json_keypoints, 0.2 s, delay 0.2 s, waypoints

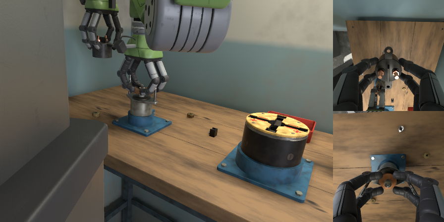R 460 -67 90, 0 0 -100, 50 87 0, 19, tips 19 -18 130, 18 17 131, -18 16 131, -18 -19 131. L 587 80 191, 0 0 -100, 87 -49 0, 43, tips 18 29 146, 18 -30 146, -18 -29 146, -18 29 146. Camera -175 -173 274, 94 6 -34, 9 -99 7
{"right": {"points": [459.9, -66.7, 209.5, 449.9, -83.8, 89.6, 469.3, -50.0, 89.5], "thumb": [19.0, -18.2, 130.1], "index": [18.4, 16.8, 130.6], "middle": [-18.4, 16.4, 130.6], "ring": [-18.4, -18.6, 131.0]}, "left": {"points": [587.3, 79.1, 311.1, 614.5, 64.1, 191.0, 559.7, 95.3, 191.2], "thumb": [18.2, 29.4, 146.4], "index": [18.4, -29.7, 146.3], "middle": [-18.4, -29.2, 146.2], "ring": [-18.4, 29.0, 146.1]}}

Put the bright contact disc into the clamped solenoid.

{"right": {"points": [458.9, -66.8, 205.5, 453.5, -77.8, 85.5, 465.6, -56.4, 85.5], "thumb": [18.8, -13.2, 127.4], "index": [18.4, 6.2, 125.0], "middle": [-18.4, 7.3, 125.6], "ring": [-18.4, -6.5, 125.1]}, "left": {"points": [587.6, 78.6, 311.1, 607.9, 66.9, 191.0, 566.4, 90.5, 191.2], "thumb": [18.0, 18.9, 143.2], "index": [19.4, -14.1, 142.2], "middle": [-17.4, -14.7, 142.2], "ring": [-17.4, 14.5, 142.1]}}
